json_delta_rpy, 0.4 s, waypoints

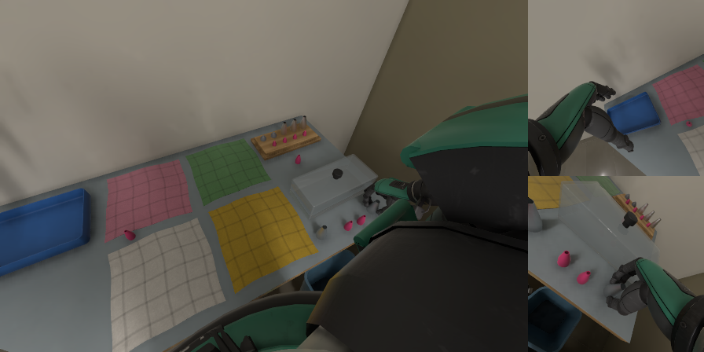R 159 -545 22, 0 0 -100, 100 0 0, 22, tips 15 27 124, 24 65 125, 6 63 125, -9 40 59, -21 40 53. L 545 241 376, 0 0 -100, -100 0 0, 96, tips 15 12 123, 21 -106 124, 4 -106 125, -13 -107 122, -28 -104 102. Base. Head -36 49. Camera 76 -46 592, 52 -38 -77, -58 -81 2

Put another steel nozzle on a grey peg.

{"right": {"position": {"x": 0.1, "y": 0.0, "z": 8.7}, "grip": 0.08, "thumb": {"thumb_x": 0.7, "thumb_y": 7.3, "thumb_z": -1.4}, "index": {"index_x": -1.1, "index_y": -3.2, "index_z": -0.9}, "middle": {"middle_x": -0.1, "middle_y": -3.4, "middle_z": -1.2}, "ring": {"ring_x": -1.0, "ring_y": 1.2, "ring_z": -2.3}, "little": {"little_x": 0.1, "little_y": 0.8, "little_z": -1.3}}, "left": {"position": {"x": 0.2, "y": 0.0, "z": -0.1}}, "base": {"forward": 0.1, "left": 0.0, "turn_left": 0.0}}
